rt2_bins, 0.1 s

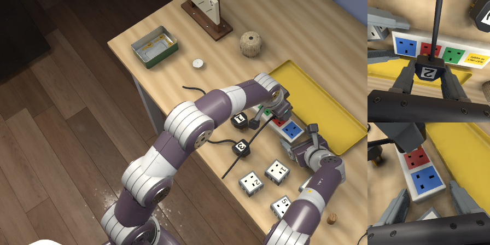R 617 206 24, 15 76 -63, 99 -14 6, 76. L 609 285 96, 33 5 -94, -14 99 0, 49. Camera 151 -188 1293, 14 45 -88, 85 -51 -12

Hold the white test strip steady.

0 128 128 128 128 128 128 91 128 128 128 128 128 128 150
